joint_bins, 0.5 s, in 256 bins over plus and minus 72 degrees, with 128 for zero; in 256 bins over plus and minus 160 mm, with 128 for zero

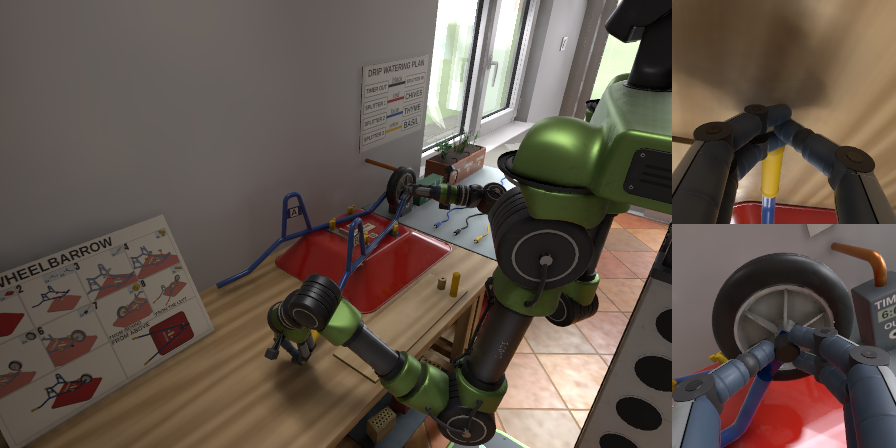R joints 24 -8 130 -103 63 -123, 574 -280 179, 98 -2 -19, -9 -94 -34, 11, tips 0 -15 145, 12 13 146, -12 13 146. L joints 28 1 130 -159 90 -3, 461 343 31, 10 -22 -97, 97 22 5, 0, tips 0 1 143, 12 -3 145, -12 -2 145. Torso joints 463. Base. Camera -49 811 730, 57 -67 -48, -76 -66 1

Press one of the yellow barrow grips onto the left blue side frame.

127 127 128 127 127 128 1 128 128 127 128 128 128 128 127 127 125 128 129 126 128 130 0 128 139 133 128 119 132 128 119 132 128 128 128 128
